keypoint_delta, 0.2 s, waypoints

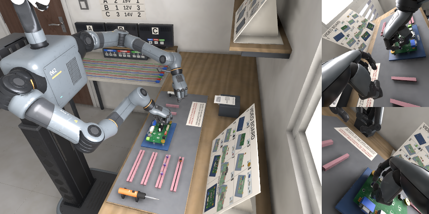R -33 805 898, 5 100 2, 99 -4 -15, 0, tips 16 35 108, 25 54 110, 6 45 64, -14 42 57. L 51 740 1024, 0 100 0, -32 0 95, 16, tips 17 -23 108, 26 -69 109, 6 -44 75, -13 -40 66. Base. Camera 1653, -4 61 79, 100 6 0

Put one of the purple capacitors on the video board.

R500499500495500501504499499t500499500i500502500m500500500r500499501 L500500500501500496498500504t500499500i500500500m500500499r500500500 B500500500
